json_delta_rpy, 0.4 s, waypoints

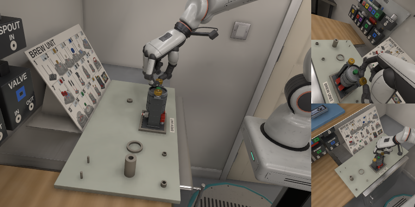R 559 5 1005, 0 0 -100, 81 58 0, 1, tips 11 50 154, 39 81 156, 9 63 98, -14 58 88, -31 58 80. Base. Camera 497 716 1342, 7 -86 -51, -98 -15 12

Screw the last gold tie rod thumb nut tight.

{"arm": {"position": {"x": 0.0, "y": -0.2, "z": 0.1}, "rotation": {"roll": 0.0, "pitch": 0.1, "yaw": -0.1}, "thumb": {"thumb_x": 8.6, "thumb_y": 4.6, "thumb_z": -1.5}, "index": {"index_x": -5.0, "index_y": -6.0, "index_z": -2.0}, "middle": {"middle_x": 0.0, "middle_y": 0.0, "middle_z": -0.7}, "ring": {"ring_x": -0.1, "ring_y": -0.2, "ring_z": -0.6}, "little": {"little_x": 1.0, "little_y": 0.1, "little_z": -0.9}}, "base": {"forward": 0.1, "left": -0.1, "turn_left": 0.0}}
